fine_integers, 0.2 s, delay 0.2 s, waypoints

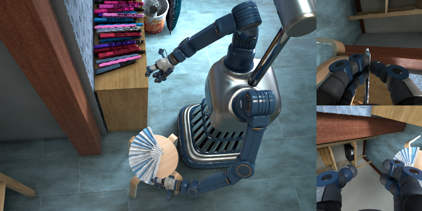R 484 -33 984, 73 26 -64, -64 -9 -76, 42, tips 0 -33 116, 15 32 117, -15 31 117. L 493 392 552, 91 -29 -28, 27 -8 96, 0, tips 0 11 114, 15 -9 115, -15 -11 116. Camera 578 726 2392, -7 -39 -92, -100 8 4
48371,-3286,98430,-18111,14624,-5720,4175,0,-3296,11591,1543,3163,11714,-1527,3115,11730,49287,39186,55231,15652,11517,8548,0,0,1103,11448,1527,-852,11493,-1511,-1093,11650

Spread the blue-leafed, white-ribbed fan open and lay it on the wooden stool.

48370,-3296,94430,-18032,14565,-5740,4171,0,-3270,11584,1543,3205,11633,-1527,3147,11693,49295,39176,51231,15639,11523,8537,0,0,422,11032,1541,-479,11263,-1588,-514,11320
